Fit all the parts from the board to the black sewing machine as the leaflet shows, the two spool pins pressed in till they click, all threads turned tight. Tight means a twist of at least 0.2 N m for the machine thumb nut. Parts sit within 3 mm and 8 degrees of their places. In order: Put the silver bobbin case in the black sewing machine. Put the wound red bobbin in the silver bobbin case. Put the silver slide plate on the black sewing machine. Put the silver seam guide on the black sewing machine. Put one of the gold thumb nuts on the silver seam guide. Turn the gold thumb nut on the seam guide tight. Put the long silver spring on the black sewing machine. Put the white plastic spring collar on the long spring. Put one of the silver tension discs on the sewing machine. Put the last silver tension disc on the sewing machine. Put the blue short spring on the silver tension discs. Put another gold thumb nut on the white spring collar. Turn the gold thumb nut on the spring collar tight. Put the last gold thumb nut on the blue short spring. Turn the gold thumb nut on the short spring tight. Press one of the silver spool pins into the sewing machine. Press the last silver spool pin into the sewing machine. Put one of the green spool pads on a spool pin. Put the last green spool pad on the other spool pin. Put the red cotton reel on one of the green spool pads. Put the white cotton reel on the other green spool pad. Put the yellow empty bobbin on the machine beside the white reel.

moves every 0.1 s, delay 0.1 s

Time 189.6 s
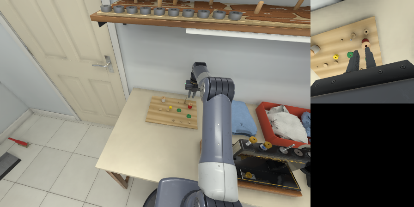C548 R561665417500600499599500484017e553581337

R490507516
R496503507
R500499501
hold
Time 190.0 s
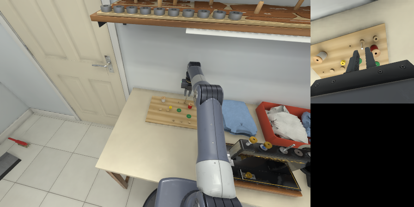C548 R558667421500600499599500484017e552589339

hold
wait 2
R501499498
hold
hold
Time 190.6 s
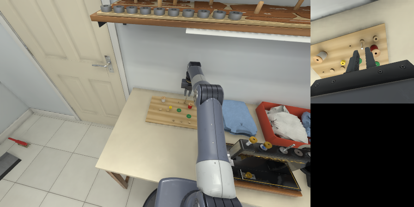C548 R558667421500600500599500484017e552588339

hold
R500508499500500499500
R500518499
R500521499
R500518499
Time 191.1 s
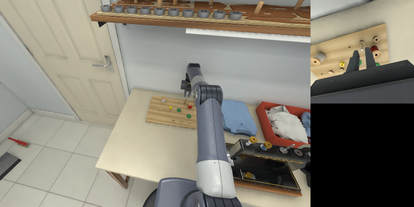C548 R558671421500600500599500484017e552590340

R500517499
R500515499
R500508499
R500502499
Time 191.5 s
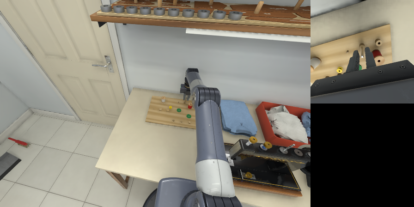C548 R558679421500600500599499484017e552594341

hold
R501499499500501500482
hold
hold
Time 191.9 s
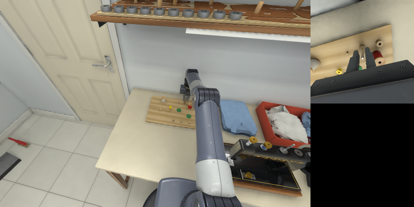C548 R558680421501600500599499484013e552594341

hold
R500497499
R500488499
R501476498
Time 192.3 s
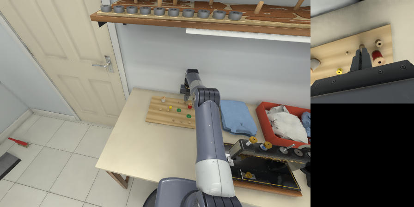C548 R558679421501600500599499483004e552594341

R505465493
R510461486
R519467474
R527476462
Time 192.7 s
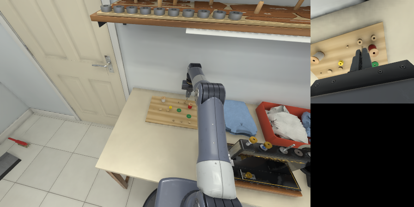C548 R561665418501600500599499483005e554578335

R532483455
R532486455
R532486455
R532484455
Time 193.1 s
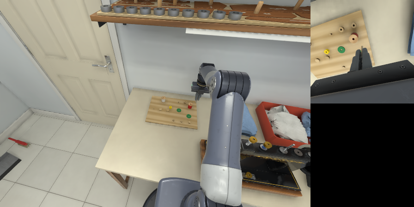C548 R573658402500600500599500483005e558563326

R532483455
R531483456
R531482456
R531481457
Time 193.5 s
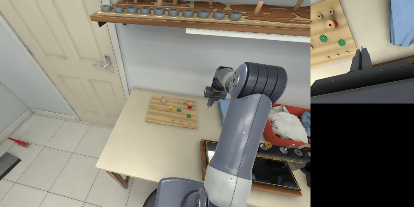C548 R587651383500600500599500483005e564550313

R531480457
R531480456
R531480456
R531480457
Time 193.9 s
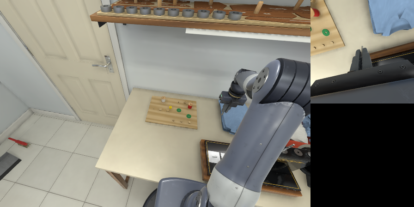C548 R600643364500600500599500483005e567541299

R531480457
R531480457
R531480458
R531480457
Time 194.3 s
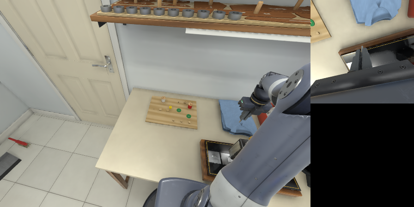C548 R614635346500600500599500483005e569535286

R531480457
R531480458
R532480459
R532480459
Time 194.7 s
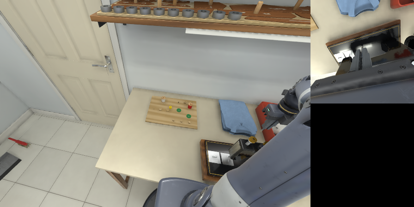C548 R628626328500600500599500483005e570532276

R531483458
R528487458
R521494467
R514499478
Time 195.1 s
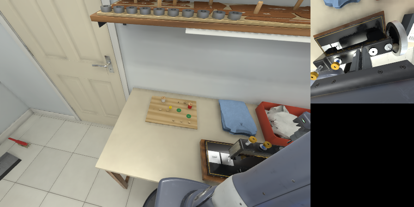C548 R642619308501600500599500483005e573531269

R508501488
R504500493
hold
hold
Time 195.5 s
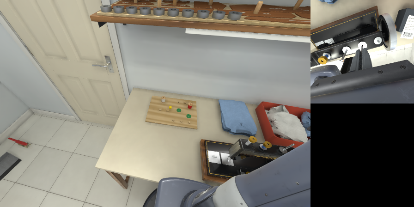C548 R646619303501600500599499483005e574531268

hold
hold
hold
R499500501
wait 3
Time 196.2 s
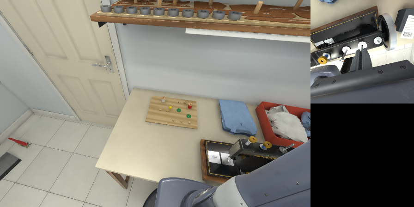C548 R645619303501600500599499483005e574531268

R499504499500499501500
R499508499499499502500
R500507500
R501504501
R500505500
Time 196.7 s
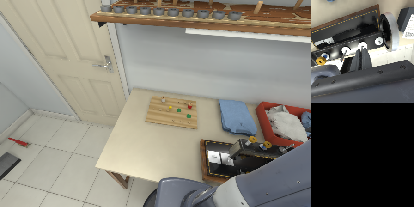C548 R645621303499600499599501484005e575532269

R499508500
R499508500
R499507500
R499509500
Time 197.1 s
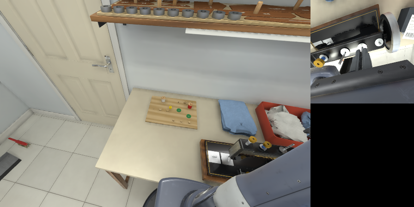C548 R646623303500600499599500484005e576532269

R499511500
R499512500
hold
hold
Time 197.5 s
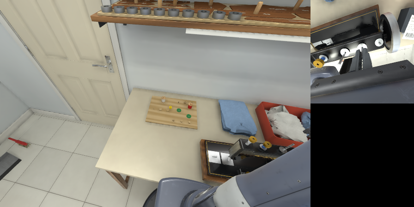C548 R646623303500600499599500484005e576532269

hold
R499505500
R499500500
R499499500
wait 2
R499499500500500500510
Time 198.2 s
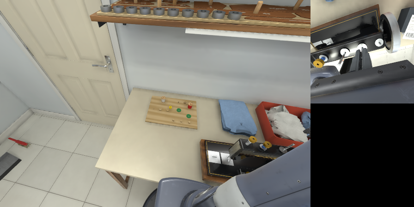C548 R646623303499600499599500484005e576532269

R499499500500500500509
hold
hold
R500494500
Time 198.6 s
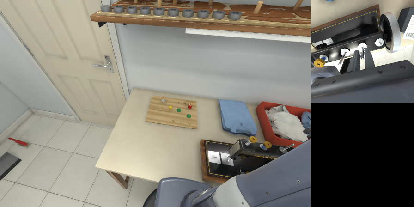C548 R645623303499600499599500484014e576532269

R500484500
R497476503
R494472508
R486482518
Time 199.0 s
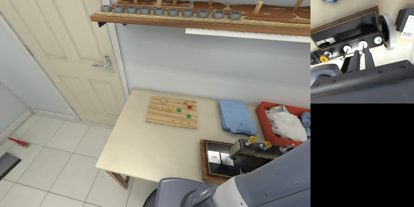C548 R644614305499600499599500484014e573531268

R477499530
R469515536500500500532
R466524533
R465528530
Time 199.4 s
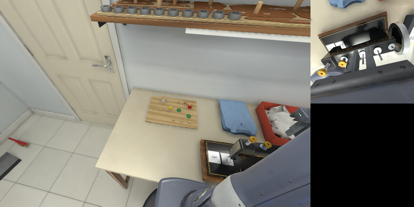C548 R634617317500600499599500484021e570530270

R466528530
R466528532
R466528533
R467527532
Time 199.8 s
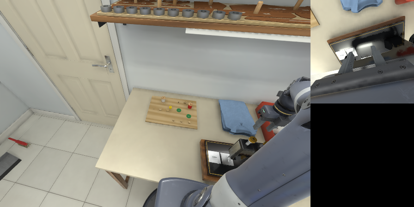C548 R619630330500600499599500484046e567531276

R467526533
R467526534501499500500
R467526534
R467525533
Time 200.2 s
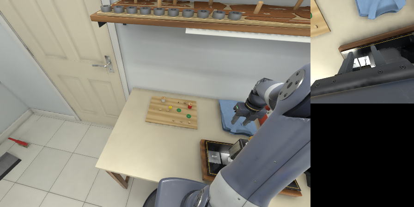C548 R605641345500600499599500485046e567534286

R467525533
R467526533
R467526533
R467525533
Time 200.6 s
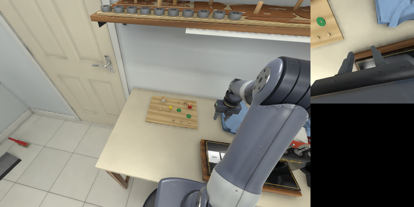C548 R590653359500600499599500485046e565540298

R468525534
R468525533
R467525533
R467525533
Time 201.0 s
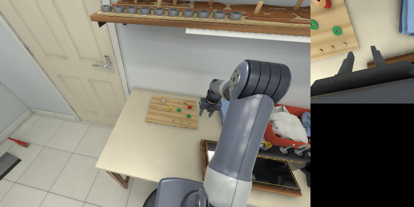C548 R576664374500600499599500485046e561548312

R468525532501500500500
R473521528
R479516521
R487510512
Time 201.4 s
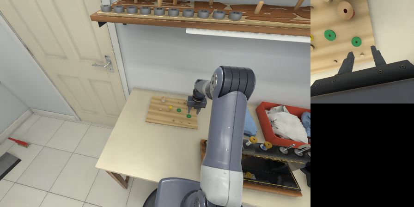C548 R563674387500600499599500485046e555559323

R495504505
hold
hold
R500499498
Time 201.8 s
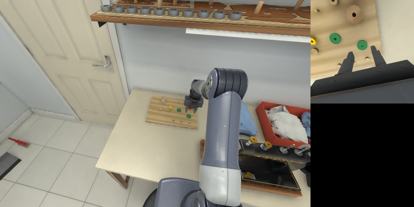C548 R560676390500600499599500485046e553562326

R500504498
R501512499501501500500
R501518499
R500518499
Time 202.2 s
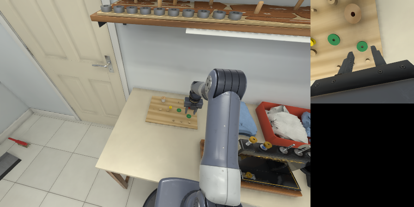C548 R561680390500600500599500484046e553563327

R500517499
R500515499
R501511499
R500504499
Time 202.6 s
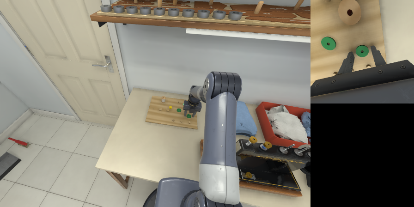C548 R560687390500600500599500484046e554568330

R500500499
R500499499500500500480
hold
hold
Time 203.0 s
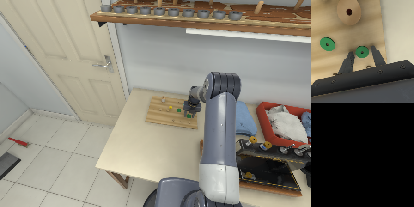C548 R560688390500600500599500484040e554569330

hold
hold
hold
R501497498
R501487498
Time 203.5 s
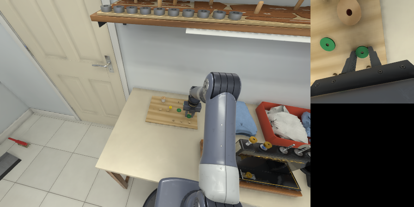C548 R560688390500600500599500484032e554569330

R503476495
R513471484
R523471473
R528470466
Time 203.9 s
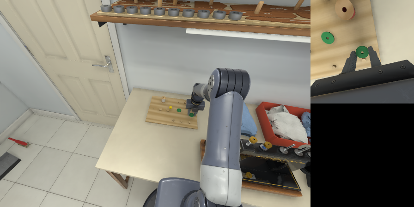C548 R566677383500600500599500484032e556559323

R528470465
R529470465
R529471465
R529470464
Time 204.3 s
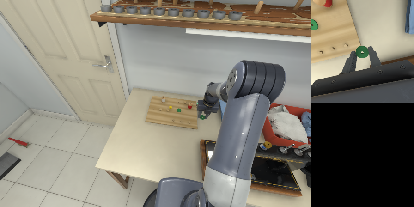C548 R577666371500600501599500484032e560549313

R529470464
R528470465
R528470465
R529470465
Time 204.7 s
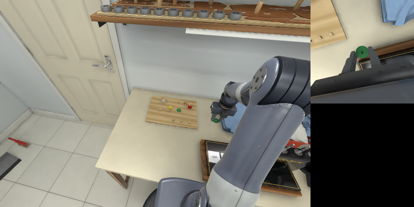C548 R591651354500600501599500484032e564537295

R528471466
R529470465
R529471466
R529471467
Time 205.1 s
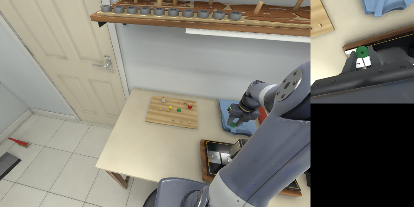C548 R603639339500600501599500484032e564532282

R529470467
R529470467
R530469467
R530470468
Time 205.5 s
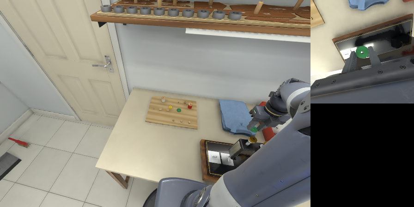C548 R614627327500600501599500484032e563529274

R530471467
R528474466
R525477466
R518487472
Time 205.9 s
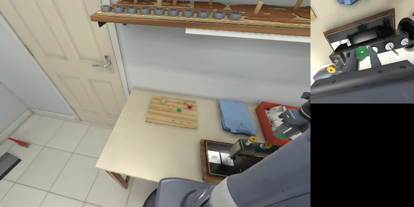C548 R628614311500600501599500484032e562528266

R513496480
R507500488
R504500494
hold
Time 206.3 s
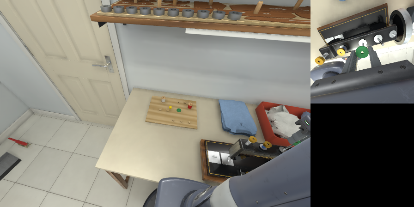C548 R632613305500600501599500484032e563528264

R500500499
hold
hold
R499503501
R499506501
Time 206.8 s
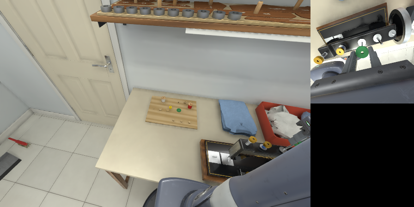C548 R632613305500600500599500484032e563528264

R499505501
R500503500
R500503501
R500504501
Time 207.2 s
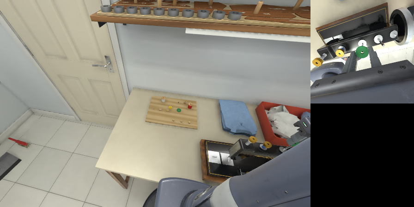C548 R632615305500600500599500484032e563528264

R500508500
R500512500
R500515500
R499516500
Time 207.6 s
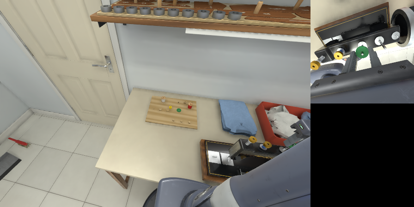C548 R632619305500600500599500484032e564528265

R500517500
R500516500
R500516500
R500514500
